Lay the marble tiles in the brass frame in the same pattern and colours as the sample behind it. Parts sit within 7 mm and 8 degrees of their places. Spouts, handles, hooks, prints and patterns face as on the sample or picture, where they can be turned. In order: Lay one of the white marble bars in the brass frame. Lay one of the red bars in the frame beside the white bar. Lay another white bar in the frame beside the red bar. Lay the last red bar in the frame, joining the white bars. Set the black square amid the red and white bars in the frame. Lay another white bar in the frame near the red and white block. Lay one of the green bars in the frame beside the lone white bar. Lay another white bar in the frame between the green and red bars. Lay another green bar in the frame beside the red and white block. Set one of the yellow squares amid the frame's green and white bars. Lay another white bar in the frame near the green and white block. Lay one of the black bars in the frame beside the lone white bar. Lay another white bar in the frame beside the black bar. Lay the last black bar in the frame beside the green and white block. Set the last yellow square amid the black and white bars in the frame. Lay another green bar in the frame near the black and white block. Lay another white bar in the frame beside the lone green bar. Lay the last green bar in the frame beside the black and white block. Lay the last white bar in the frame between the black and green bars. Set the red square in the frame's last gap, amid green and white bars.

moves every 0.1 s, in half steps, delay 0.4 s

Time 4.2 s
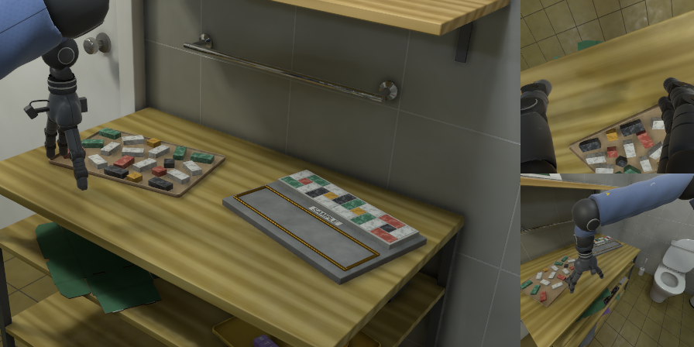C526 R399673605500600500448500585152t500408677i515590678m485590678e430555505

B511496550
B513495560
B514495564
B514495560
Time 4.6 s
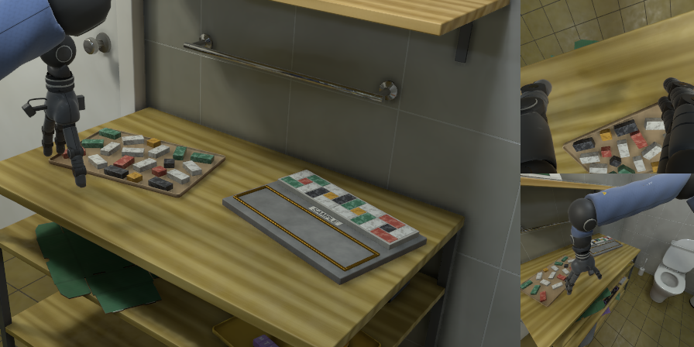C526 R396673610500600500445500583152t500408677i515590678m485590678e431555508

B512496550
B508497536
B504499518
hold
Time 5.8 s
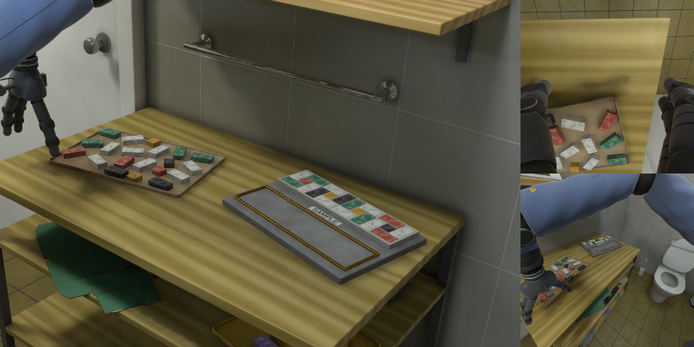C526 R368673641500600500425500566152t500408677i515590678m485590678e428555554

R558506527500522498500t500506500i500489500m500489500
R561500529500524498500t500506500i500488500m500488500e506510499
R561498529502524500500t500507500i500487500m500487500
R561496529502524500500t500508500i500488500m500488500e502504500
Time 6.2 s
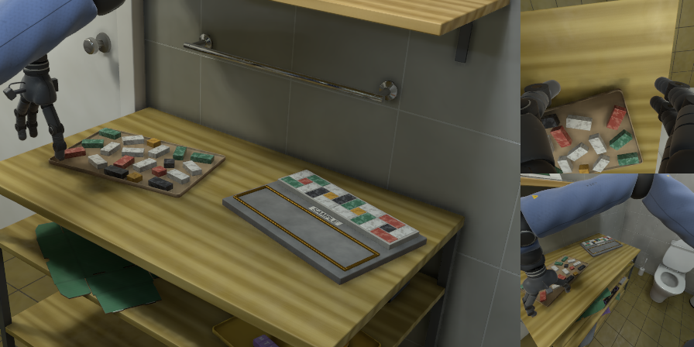C526 R375677644500600500432500573131t500422677i515576678m485576678e430558554

R561498529500526498500t500508500i500488500m500488500e488488505
R559496529500524498500t500508500i500488500m500488500e487488507
R561496529500524498500t500509500i500488496m500488496
R563498529502524498500t500509500i500488491m500488491
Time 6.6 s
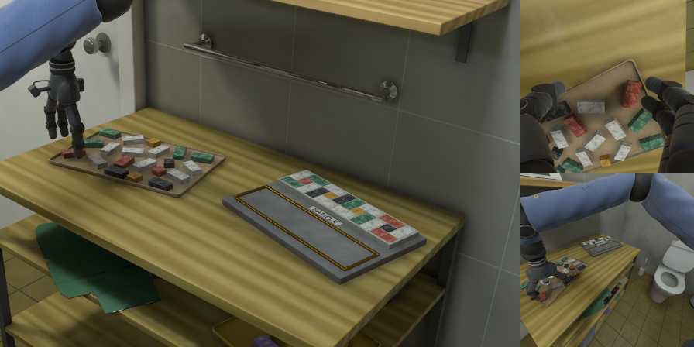C526 R389678650499600500446500584108t500430677i515561678m485561678e432561554

R561500529502524500500t500510500i500487484m500487484
R561498529500524500500t500510500i500488486m500488486
R561498529500526498500t500511496i500489491m500489491e494520519
R557508529502526498500t500512489i500490496m500490496e494522521
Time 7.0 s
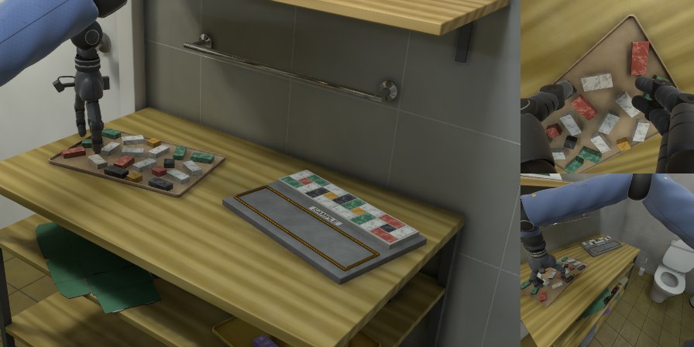C526 R403678657500600499463501593083t500440677i515546676m485546676e430560555

R550516526502524498500t500512485i500494499m500494499
R540522519500520498500t500512486i500494500m500494500
R531524513500518498500t500510491i500496500m500496500
R519522510500514498500t500508496
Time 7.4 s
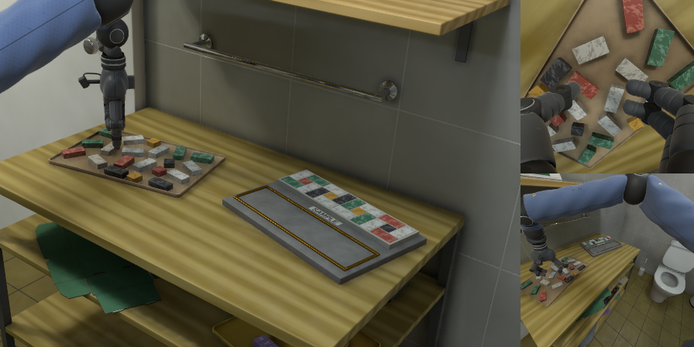C526 R417678664500600500481500598056t500453675i515531661m485531661e430564557

R511516507502508500500t500506499
R502508502502504500500t500505500
hold
Rt500504499i500498499m500498499
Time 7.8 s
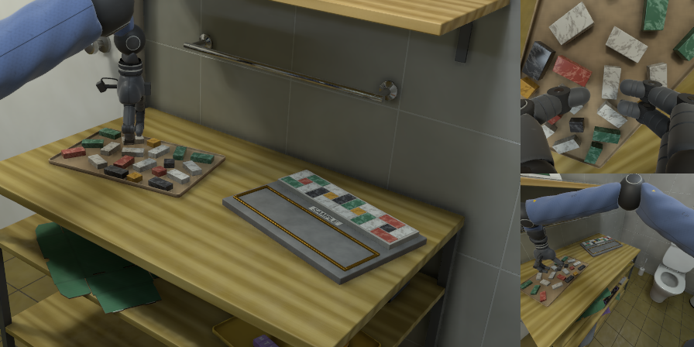C526 R425683668500600499496501600034t500468659i515524660m485524660e430569560

Rt500502500i500499500m500499500
Rt500501499i500498499m500498499
Rt500500501i500501500m500501500
R496496500
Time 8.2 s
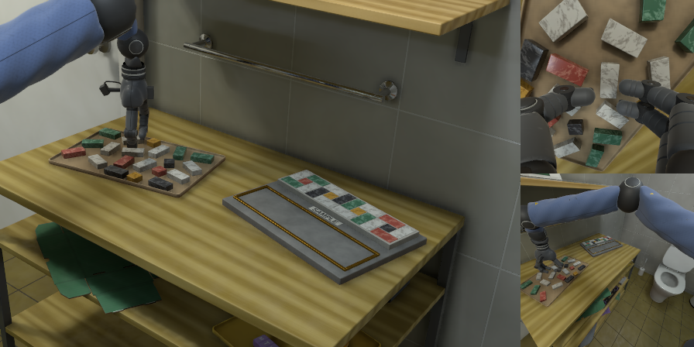C526 R426685668499600500499500600028t500473658i515524660m485524660e431572561

hold
R496496500
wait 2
R492504501
R488514503
R490520503
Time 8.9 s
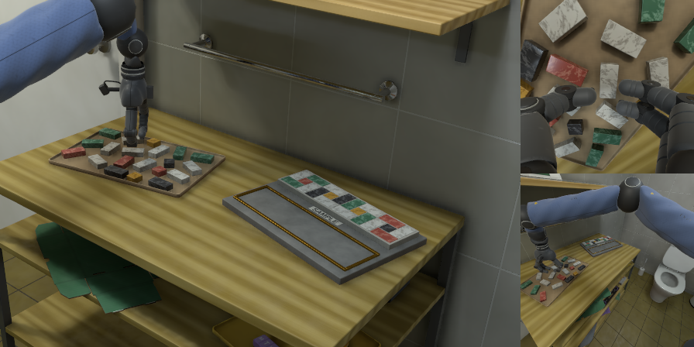C526 R426685669500600500499500600026t500475659i515523660m485523660e430572561

R492520501
R494516501
R496512500
R498508498
R498506498
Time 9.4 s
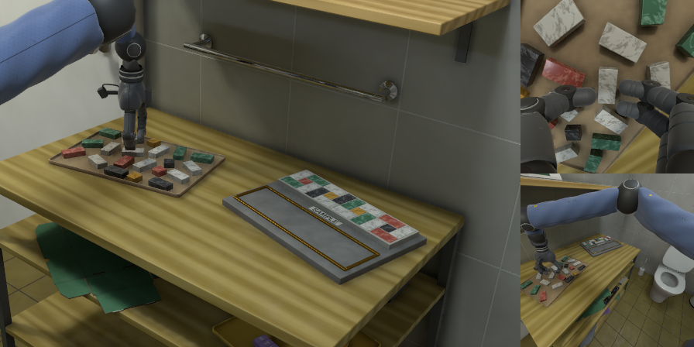C526 R425687669500600500499500600026t500475659i515523660m485523660e430574562

hold
hold
Rt500505499i500496500m500496500
Ri500495500m500495500
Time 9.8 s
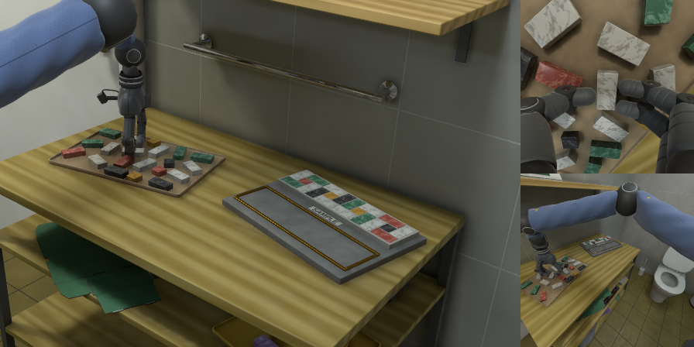C526 R424691669500600500499500600026t500475659i515523660m485523660e431576562

Rt500505500
Rt500499500i500499500m500499500
Rt500500499
Rt500502498i500498499m500498499
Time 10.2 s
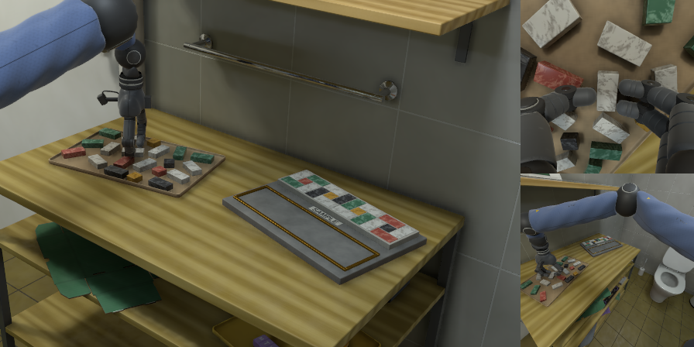C526 R424692669500600500499500600025t500475659i515523660m485523660e431576562

hold
Rt500503499i500497499m500497499
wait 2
R498496500
R498492500
R498488500
R496484498
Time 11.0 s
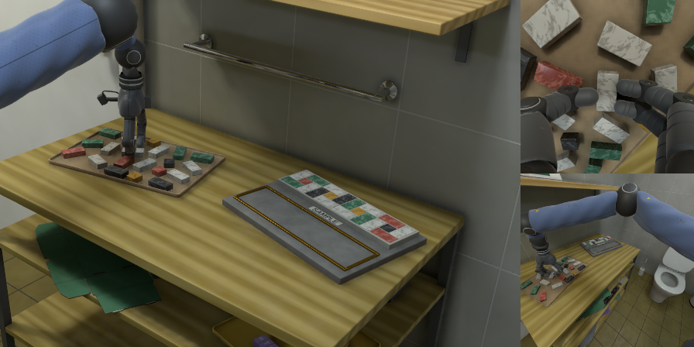C526 R424692669500600500499500600020t500478658i515520660m485520660e431576562

R496480498
R498476498e490488505
R505474494500498500500
R513472487500496500500
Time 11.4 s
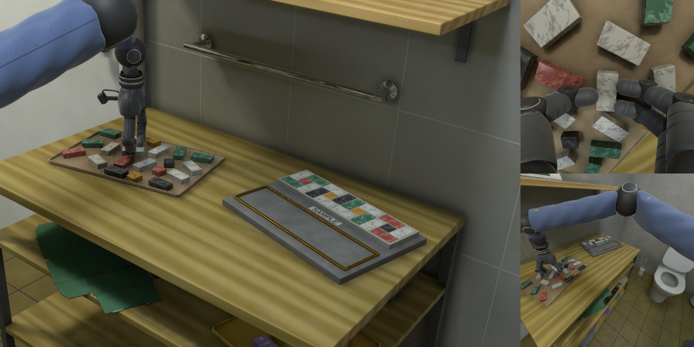C526 R424691669500600500499500600020t500477659i515520660m485520660e431576562

R526474474500494500500
R539476461500492500500
R554478447500490500500
R567480438500490500500e536484451
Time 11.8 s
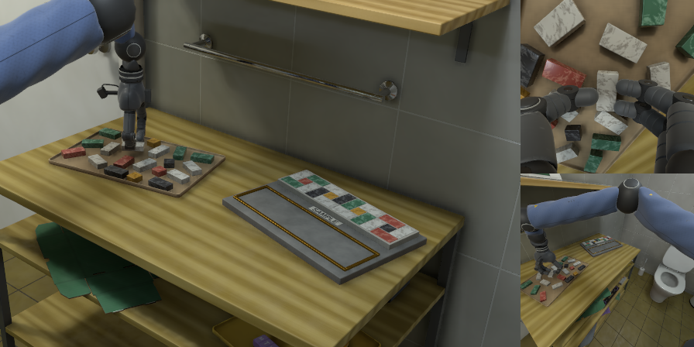C526 R425687669500600500498500600020t500477659i515520660m485520660e430572561

R573486432498490500500e537484443
R574490430498490500500e539492443
R578492429500490498500e541494438
R578496427500488498500e537494441
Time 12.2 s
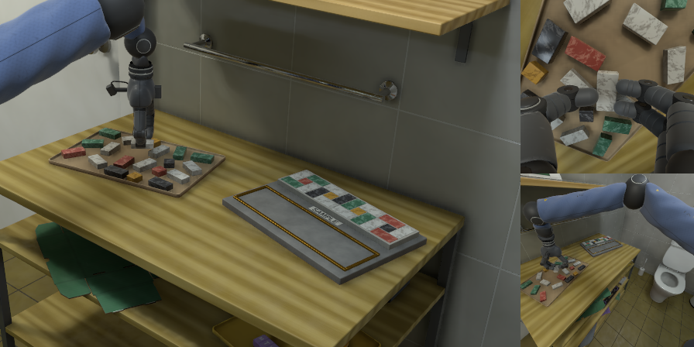C526 R434682661500600500492500600020t500477659i515520660m485520660e437568552

R576498427498488500500e533498443
R576496427498490500500e533502443
R578496427500490500500e531500443
R578496427500490500500e527498444
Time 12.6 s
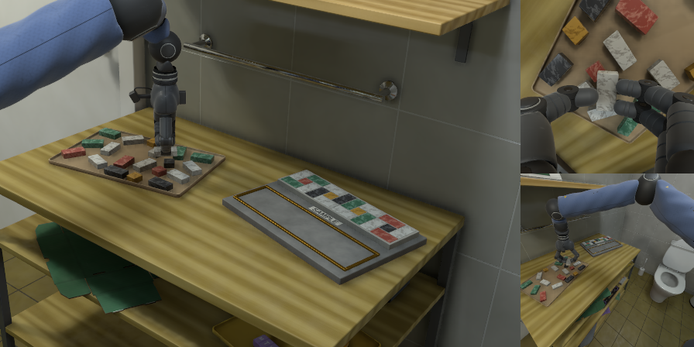C526 R451680646500600500485500599020t500477659i515520660m485520660e446564538

R576496427500490498500e524500448
R576496429500490498500e524502448
R578496427498490498500e522506452
R578496427498490500500e518504454
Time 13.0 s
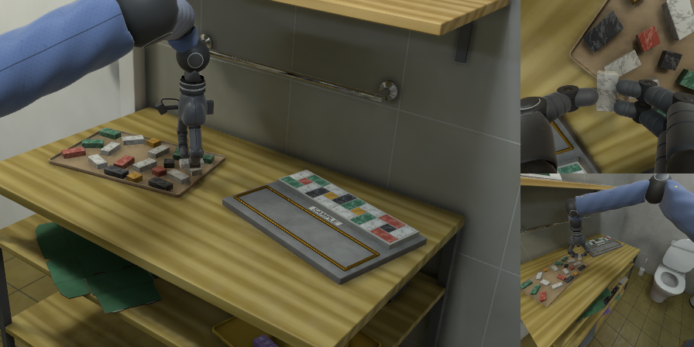C526 R466680632500600500477500597020t500477659i515520660m485520660e454563524

R578498427500488500500e524518450
R576496429500488498500e528528447
R578498427500490498500e522524454
R578496427500490498500e515512463
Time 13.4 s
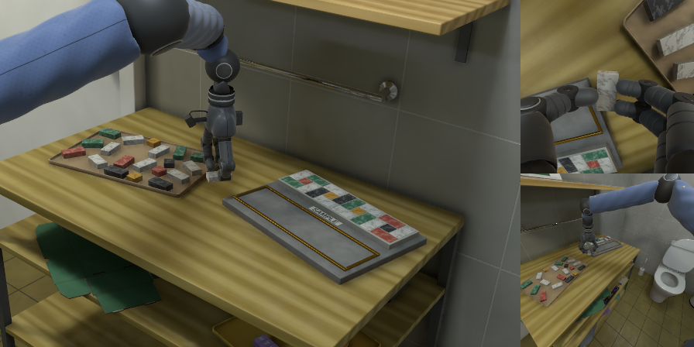C526 R484680616500600500470500595020t500477659i515520660m485520660e459562511

R576496427498490500500e511510467
R576494429498490500500e508508471
R578496429500490498500e510514473
R578496427500490498500e517532468
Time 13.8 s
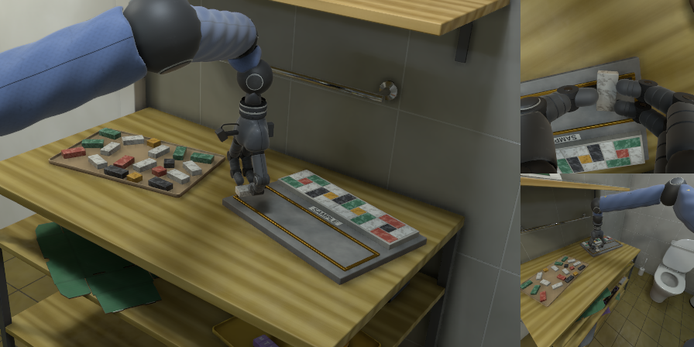C526 R504680598500600500461500592020t500477659i515520660m485520660e464565498

R578496425500490498500
R578498425498490498500
R578496427498488498500
R576496429500488498500
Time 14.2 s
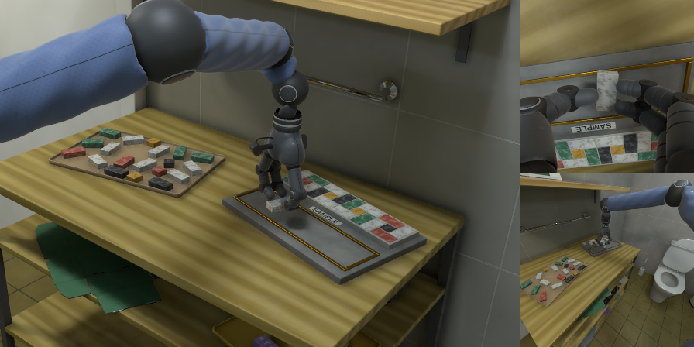C526 R522680583500600500454500589020t500477659i515520660m485520660e466566490

R573496432500490498500
R565496436500490498500
R552498449500490498500e509532511
R539500463498492498500
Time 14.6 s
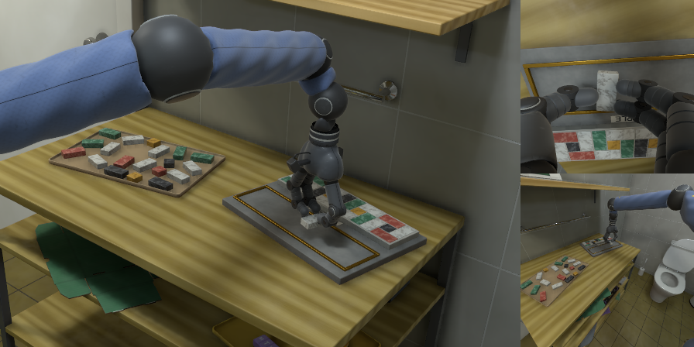C526 R540680567500600500446500584020t500477659i515520660m485520660e469570484

R526504476
R513504485500496498500
R503502492
R498498498
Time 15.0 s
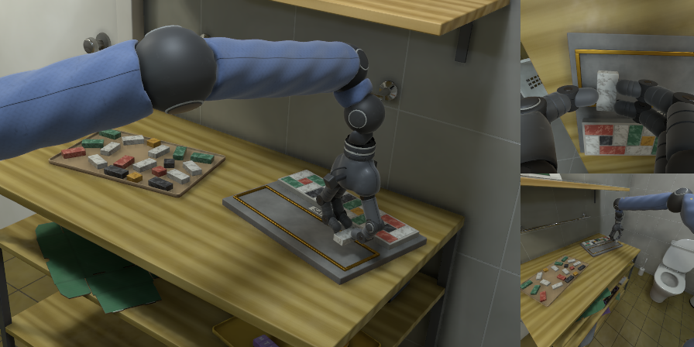C526 R554680554500600501440499580020t500477659i515520660m485520660e470574482

hold
hold
hold
hold
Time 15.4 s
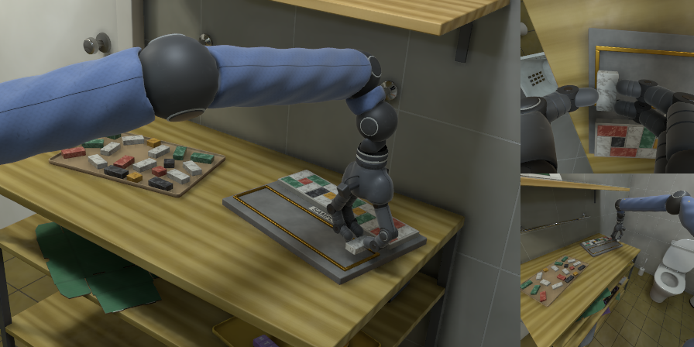C526 R559682550500600500437500578020t500477659i515520660m485520660e471576482

hold
R496494500
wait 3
R500506502
R504516506
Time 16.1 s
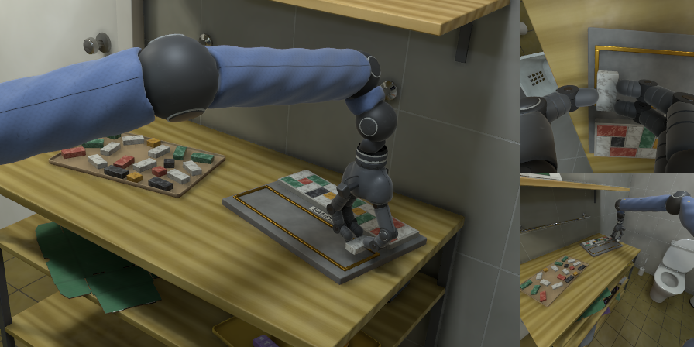C526 R559682550500600500437500578020t500477659i515520660m485520660e471576482

R502522506
R500520504
R498514500
R496506498i500499499m500499499
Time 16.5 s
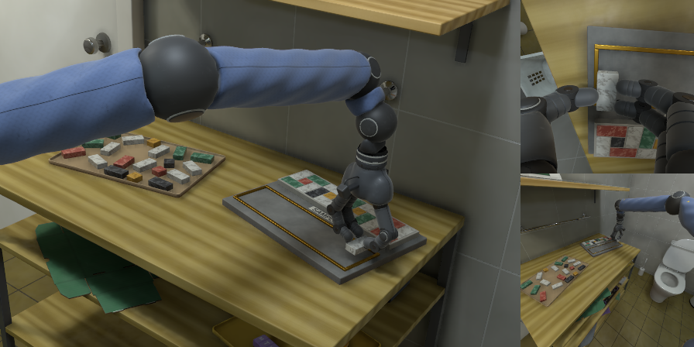C526 R559683550500600500437500578020t500477659i515520660m485520660e471576483

R496500498t500501500i500499500m500499500
R496498498t500499500i500501500m500501500
Rt500497500i500502500m500502500
Ri500503500m500503500
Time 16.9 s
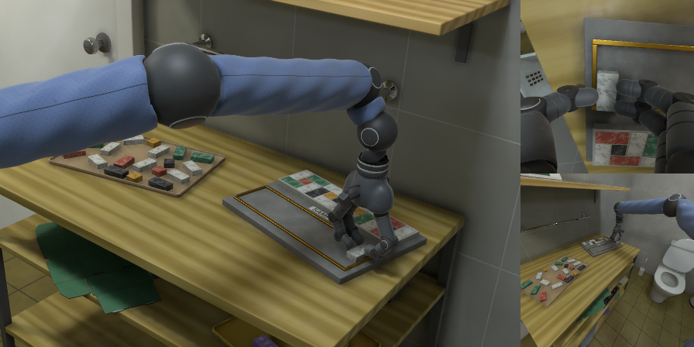C526 R560688551500600500437500578020t500477659i515520660m485520660e472580485

hold
hold
hold
R496488500
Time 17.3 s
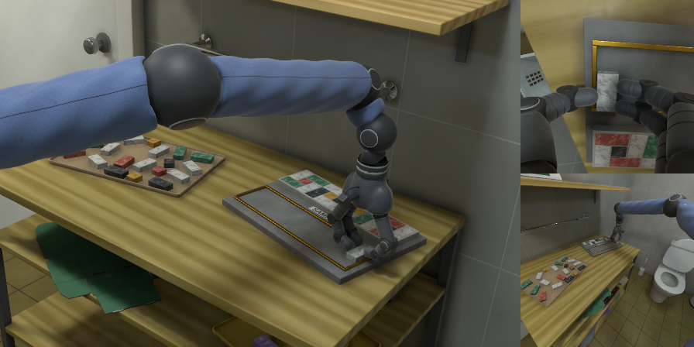C526 R560688551500600500437500578022t500476659i515521660m485521660e472580484

R496480500
R487472507
R475468514500498500500
R456468528500494500500
R441472541500492500500e495480508
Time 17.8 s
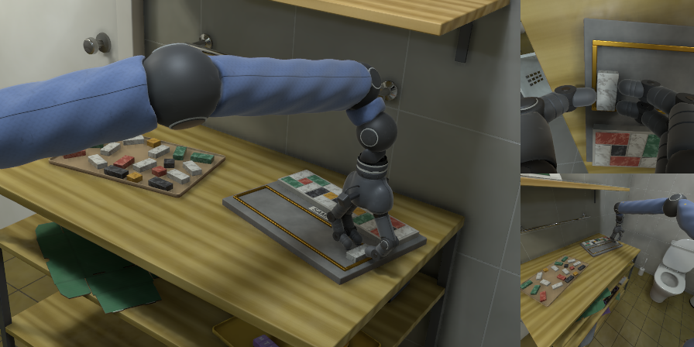C526 R560687551500600500437500578026t500475659i515523660m485523660e472580484

R424478555500492500500t500501500e495480510
R413488562500492500500e497488510
R409496564500492502500e497496512
R411498564500492502500e496496518
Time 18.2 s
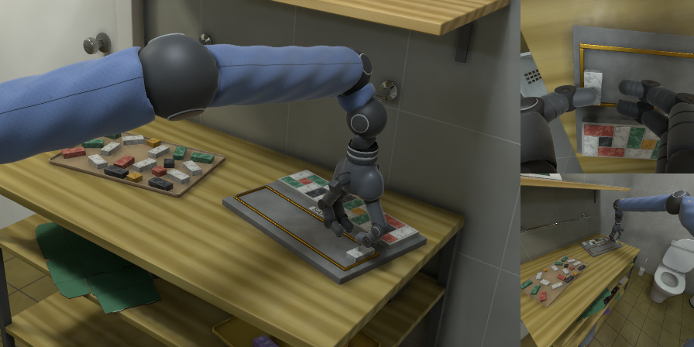C526 R554682556501600500435500576026t500475659i515523660m485523660e471576483

R411496566500492502500e496498522
R409494566500492502500e494496525
R409496564500492502500e494496529
R409496564500492500500e495500533
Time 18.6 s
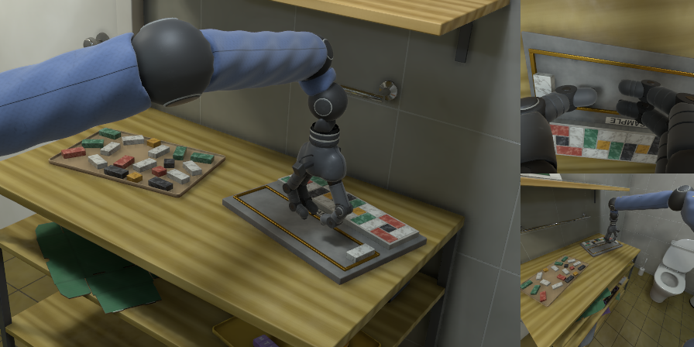C526 R536680569501600500431501572025t500475659i515523660m485523660e469570482

R409496566500492500500e493500537
R409498566502492502500e493502539
R411496564502492502500e492500543
R411496564500490502500e490500547
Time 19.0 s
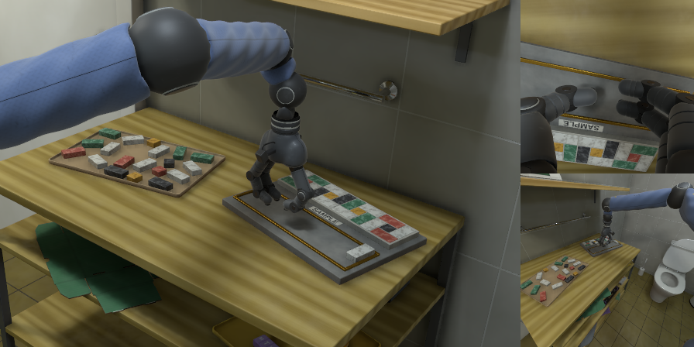C526 R516680583501600500427501568025t500476659i515523660m485523660e468568486

R409496564500490502500e488500551
R409496566500492500500e484498553
R411496564500492500500e485502555
R411496564500492502500e483504556
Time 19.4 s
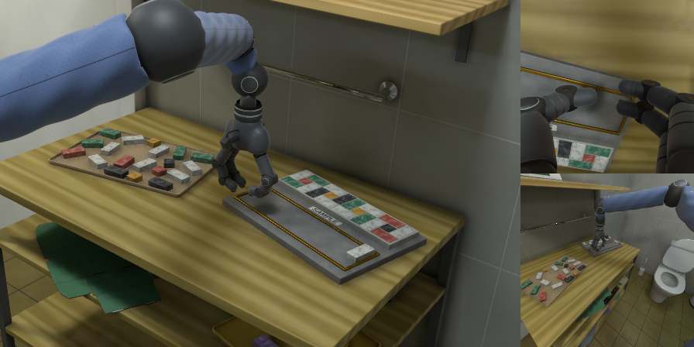C526 R497680597501600500423501563025t500476659i515523660m485523660e466566493

R411498564502492502500e481502558
R411498564502492500500
R411494566500492500500
R409496566500492502500
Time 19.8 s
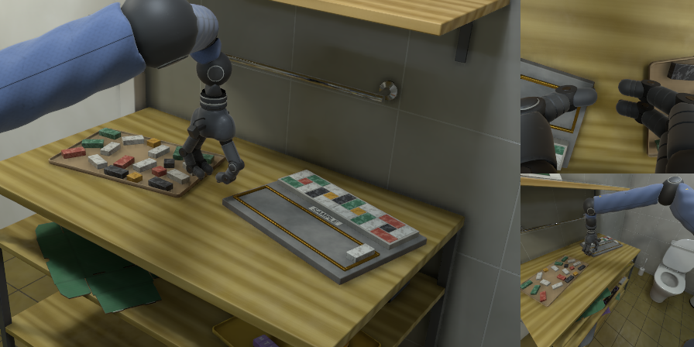C526 R478680611501600500418501558025t500476659i515523660m485523660e462564504

R409498566500492502500e469504567
R411498564500490500500e466500567
R411496564500490500500e464502567
R411498564500492500500e464508567
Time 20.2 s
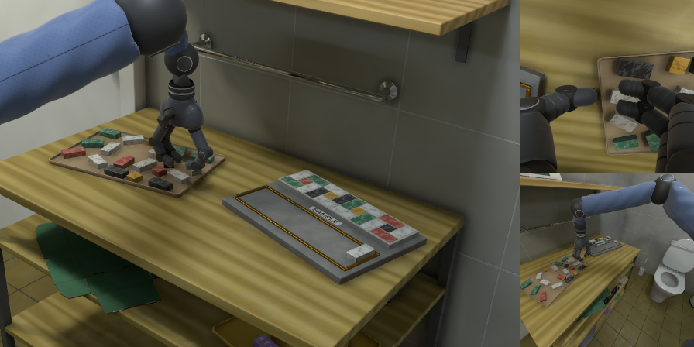C526 R459680625500600500415501553025t500476659i515523660m485523660e457564517

R417506561502492500500e464514567
R424516555502492500500e467518561
R437522543500492500500
R451522534500494500500
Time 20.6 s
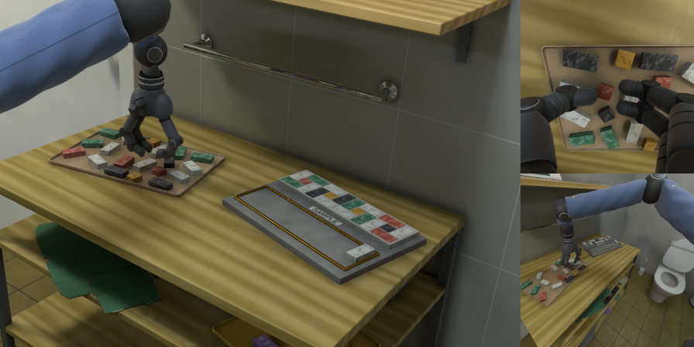C526 R440680639500600499412500547025t500476659i515523660m485523660e449563532

R468518523502496502500
R481512512
R490506503
R494500501
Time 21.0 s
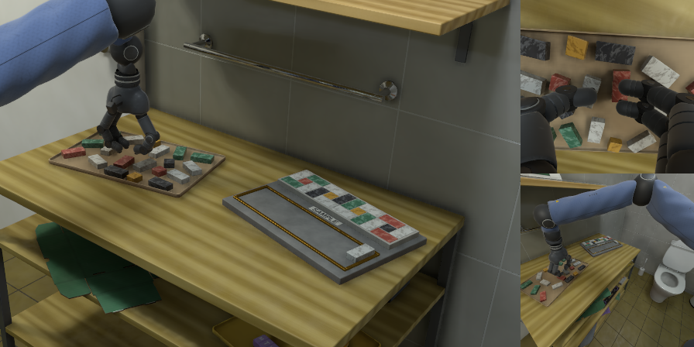C526 R425684650500600499409501542025t500476659i515523660m485523660e441566545

hold
hold
hold
hold
